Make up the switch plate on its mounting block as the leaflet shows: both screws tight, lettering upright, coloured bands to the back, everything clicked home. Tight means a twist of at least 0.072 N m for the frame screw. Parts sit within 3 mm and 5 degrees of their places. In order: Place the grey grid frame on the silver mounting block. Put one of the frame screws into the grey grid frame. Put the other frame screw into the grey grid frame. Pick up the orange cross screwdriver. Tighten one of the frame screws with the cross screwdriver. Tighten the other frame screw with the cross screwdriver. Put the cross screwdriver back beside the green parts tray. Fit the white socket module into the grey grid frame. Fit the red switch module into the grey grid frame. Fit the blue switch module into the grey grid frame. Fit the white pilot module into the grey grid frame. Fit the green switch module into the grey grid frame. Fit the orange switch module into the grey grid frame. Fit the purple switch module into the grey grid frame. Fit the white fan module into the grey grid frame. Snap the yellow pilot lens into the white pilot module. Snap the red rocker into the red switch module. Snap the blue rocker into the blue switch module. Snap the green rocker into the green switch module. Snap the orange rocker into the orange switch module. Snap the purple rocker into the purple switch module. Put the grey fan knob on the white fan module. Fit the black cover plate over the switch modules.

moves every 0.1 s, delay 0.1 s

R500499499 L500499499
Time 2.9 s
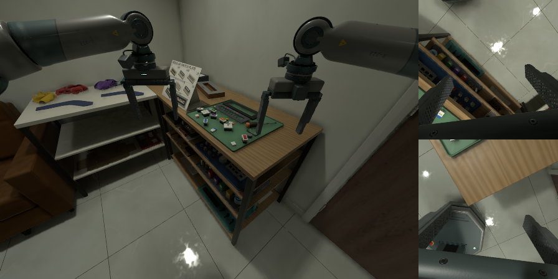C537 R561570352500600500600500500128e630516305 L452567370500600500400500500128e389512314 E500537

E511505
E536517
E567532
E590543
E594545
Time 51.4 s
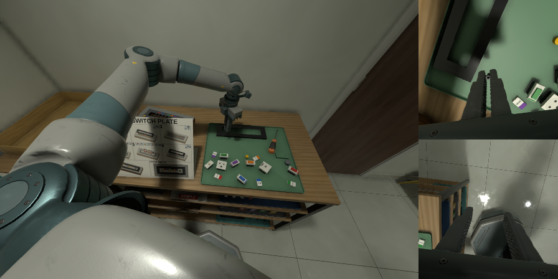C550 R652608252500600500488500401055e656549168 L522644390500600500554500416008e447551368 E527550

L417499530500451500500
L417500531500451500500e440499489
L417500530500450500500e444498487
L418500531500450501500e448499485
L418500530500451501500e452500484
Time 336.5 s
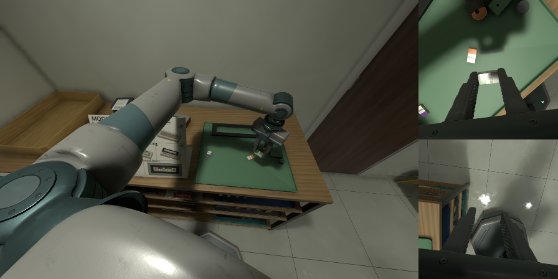C550 R651609253500600501489501401044e656549168 L553639349500600500568500427035e469564366 E527550

L427499553500518501500
L427499553500518500500
L427499553500519500500e428491501
L426499553500519500500
L426499553500519500500
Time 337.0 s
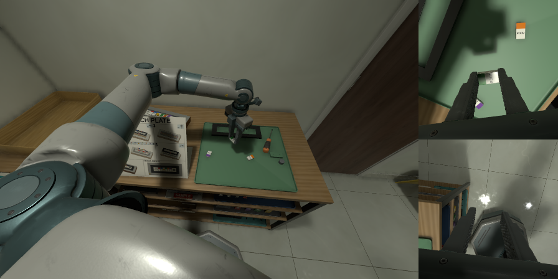C550 R652609253500600501489501401044e656549167 L526639370500600500548500412035e441561367 E527550

L426499552500519500500
L425499551500519500500
L424499549501519501500
L422500547501519501500e447493485
L421500544501519501500
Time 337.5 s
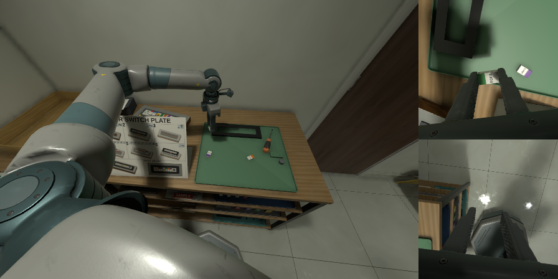C550 R652609253500600501489501401044e656549167 L497639389500600500524500403035e417559363 E527550

L420499542500519500500
L419499540500519500500
L419499539500519500500
L418499538501519500500
L418499538501519500500
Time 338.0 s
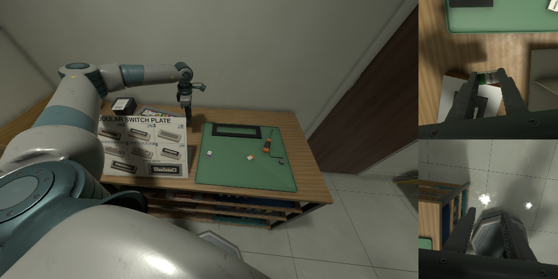C550 R652609253500600501489501401044e656549167 L470639404500600499502499400035e402558357 E527550

L418499538501519500500e473496485
L418500538500518501500
L420501537500518501500
L425502535501517501500
L439507528501514501500
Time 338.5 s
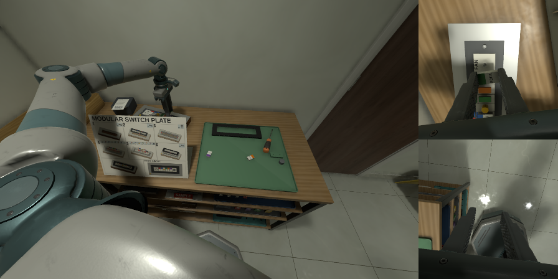C550 R652609253500600501489500401044e657549168 L439639419500600499477499403035e391557351 E527550

L456511520501510500500
L475514511
L488514505
L495513501
L499513500
